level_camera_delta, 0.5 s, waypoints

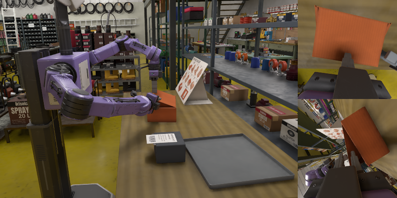R 32 365 1197, 38 19 90, -38 93 -3, 24. L 22 341 1328, 0 100 0, -9 0 -100, 0. Base. Camera 486, -1 28 96, 100 3 0

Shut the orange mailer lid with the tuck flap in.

R466483417500500500500 L491545501500500500500 B500500500
